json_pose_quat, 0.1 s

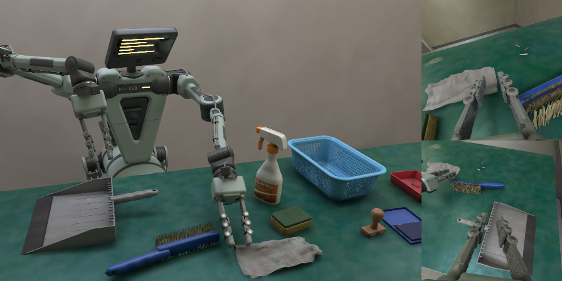R 700 -212 188, 62 8 -78, -3 -99 -13, 24. L 963 59 41, 87 -19 -45, -21 -98 0, 30. Camera 1557 -295 595, -83 38 -40, 40 92 4
{"right": {"position": [0.700, -0.212, 0.188], "rotation": [0.055, -0.944, 0.033, -0.324], "gripper": 0.024}, "left": {"position": [0.963, 0.059, 0.041], "rotation": [0.056, 0.848, -0.088, 0.520], "gripper": 0.030}}

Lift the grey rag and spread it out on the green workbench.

{"left": {"position": [0.965, 0.059, 0.026], "rotation": [0.062, 0.843, -0.095, 0.526]}}
